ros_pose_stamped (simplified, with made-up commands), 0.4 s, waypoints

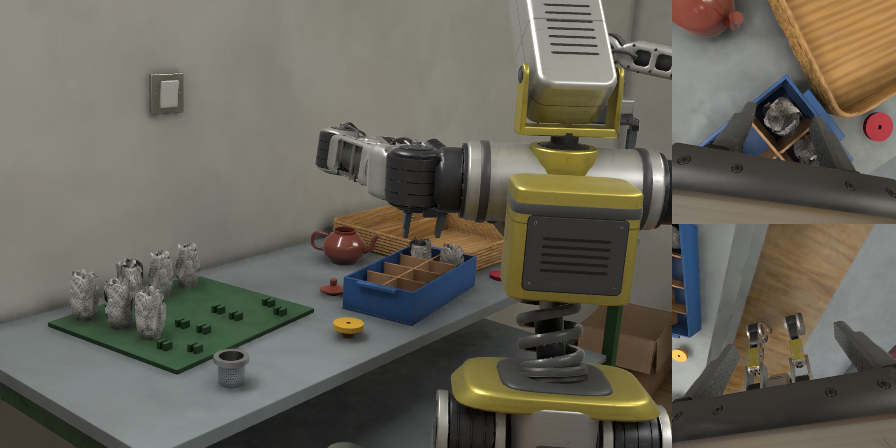R 384 -125 339, 0 0 -100, 0 -100 0, 110. L 617 190 116, 41 8 -91, 20 -98 1, 63. Base. Camera -1279 243 619, 96 7 -25, 8 -100 4
right_pose: {position: {x: 0.3837, y: -0.1252, z: 0.3387}, orientation: {x: 1.000, y: 0.000, z: 0.000, w: 0.000}}
right_gripper: {position: 0.1100}
left_pose: {position: {x: 0.6170, y: 0.1896, z: 0.1160}, orientation: {x: -0.971, y: -0.100, z: -0.216, w: 0.020}}
left_gripper: {position: 0.0634}
base: {forward: 0.0000, left: 0.0000, turn_left: 0.000}

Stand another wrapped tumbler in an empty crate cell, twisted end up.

right_pose: {position: {x: 0.3837, y: -0.1249, z: 0.3389}, orientation: {x: 1.000, y: 0.000, z: 0.000, w: 0.000}}
left_pose: {position: {x: 0.5941, y: 0.2589, z: 0.1617}, orientation: {x: -0.971, y: -0.106, z: -0.215, w: 0.023}}
left_gripper: {position: 0.0744}
